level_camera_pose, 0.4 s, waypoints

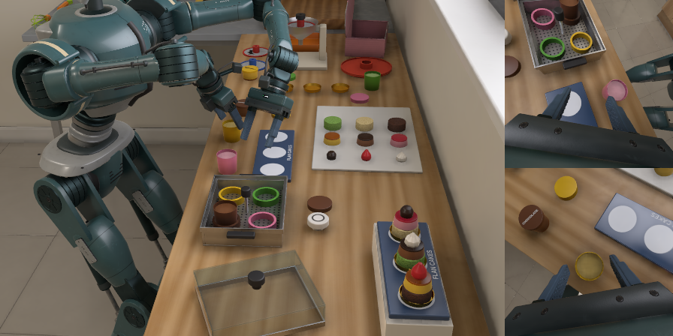R -89 775 1588, 33 90 27, 63 0 -78, 74. L -17 744 1407, -35 81 -47, -80 0 59, 65. Base. Camera 838, -2 51 86, 100 4 0
R478694647533590527563500422074 L496686602465581453420500559065 B500500500

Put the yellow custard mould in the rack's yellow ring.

R478698648533590527563500422074
